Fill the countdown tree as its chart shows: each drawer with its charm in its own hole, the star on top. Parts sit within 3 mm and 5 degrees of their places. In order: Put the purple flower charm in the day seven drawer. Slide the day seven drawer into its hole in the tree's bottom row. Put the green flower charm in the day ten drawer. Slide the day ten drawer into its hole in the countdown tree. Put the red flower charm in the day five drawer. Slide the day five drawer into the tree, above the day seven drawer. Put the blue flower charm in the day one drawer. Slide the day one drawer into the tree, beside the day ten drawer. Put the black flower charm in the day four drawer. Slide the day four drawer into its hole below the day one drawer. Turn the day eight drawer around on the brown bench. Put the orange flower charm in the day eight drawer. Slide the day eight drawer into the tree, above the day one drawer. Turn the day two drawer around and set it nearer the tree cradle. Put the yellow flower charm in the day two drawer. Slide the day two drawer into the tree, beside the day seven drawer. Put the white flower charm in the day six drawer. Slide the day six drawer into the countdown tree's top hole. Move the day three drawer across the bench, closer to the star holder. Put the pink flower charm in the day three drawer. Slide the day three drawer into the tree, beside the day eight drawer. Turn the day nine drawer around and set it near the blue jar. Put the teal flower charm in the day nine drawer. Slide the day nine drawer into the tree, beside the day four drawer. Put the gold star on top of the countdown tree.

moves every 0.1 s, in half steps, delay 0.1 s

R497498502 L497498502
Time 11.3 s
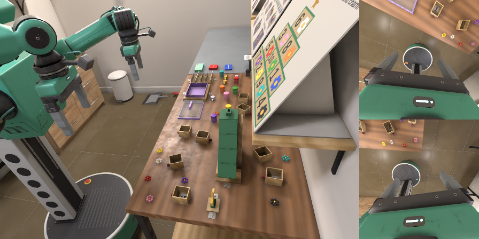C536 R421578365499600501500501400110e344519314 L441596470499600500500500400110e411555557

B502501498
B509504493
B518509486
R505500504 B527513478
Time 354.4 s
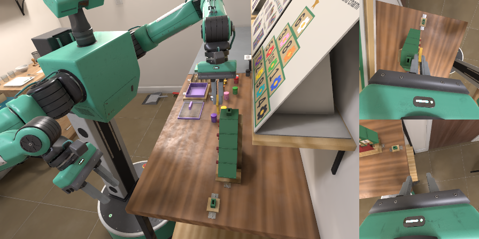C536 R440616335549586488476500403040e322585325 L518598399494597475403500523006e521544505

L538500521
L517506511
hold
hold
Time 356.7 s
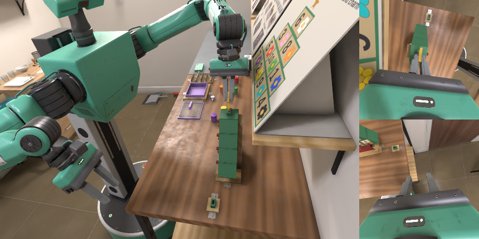C536 R440616334549586488476500403040e322585325 L525600402493597475403500525006e523547509

L499504503
L499506503
L499510503
L499516503
L499498503500500500500
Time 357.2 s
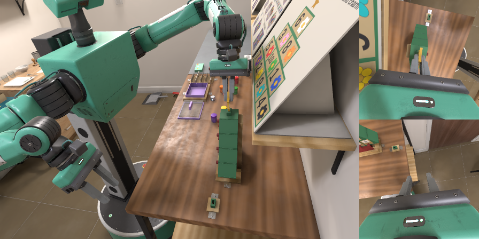C536 R439616335549586488476500403040e322585325 L525600402494597475403500525006e523547509

hold
hold
hold
L498496504
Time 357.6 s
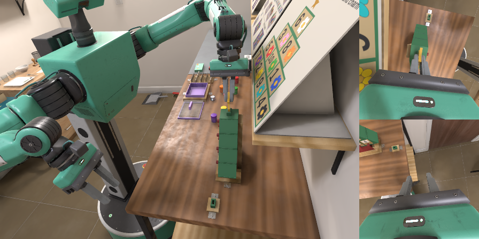C536 R440616334549586488476500403040e322585325 L525600402493597475403500525006e523548509

hold
hold
L499496503
L499494503502500499500
L499494503
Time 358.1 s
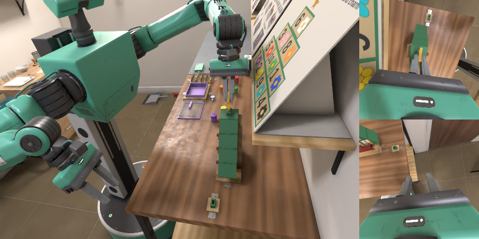C536 R440616334549586488476500403040e322585325 L525600402493597475403500525006e523547509

L499496503500500500500
hold
hold
hold
L497498502
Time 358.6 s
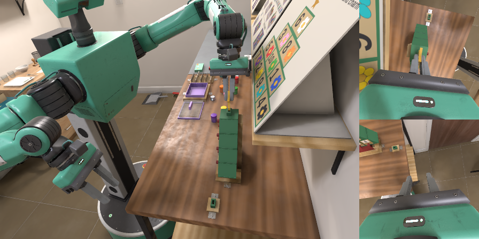C536 R440616334549586488476500403040e322585325 L525599402494597476403500525006e523547509

hold
L497500502
hold
hold
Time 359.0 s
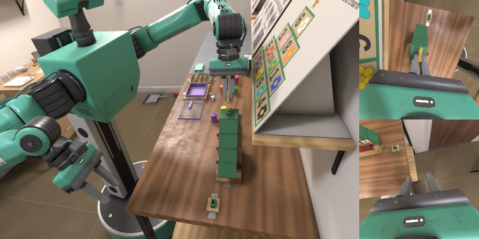C536 R440616334549586488476500403040e322585325 L525599402494597476403500525006e523547509

L499500503
L499502503
L499502503
L498502504
L498504504
